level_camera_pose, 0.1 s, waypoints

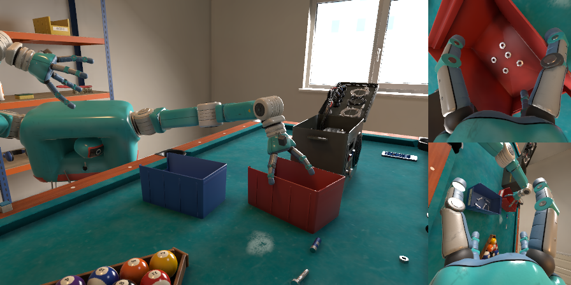R -383 57 837, 82 45 34, 50 -31 -80, 126, tips 0 -73 123, 72 0 123, 0 72 123, -72 0 123. L 226 325 791, 29 90 -33, -76 0 -66, 126, tips 0 85 116, 74 0 122, 0 -86 114, -73 0 122. Camera 433, 0 27 96, 100 0 0
R404514459582545534550469420126t500500500i500500500m500500500r500500500 L556581448529590467424500434126t500500500i500500500m500500500r500500500

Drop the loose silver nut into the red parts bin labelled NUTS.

R405514459583545534550468420126 L549581455522594473424500435126t500496502m500509505
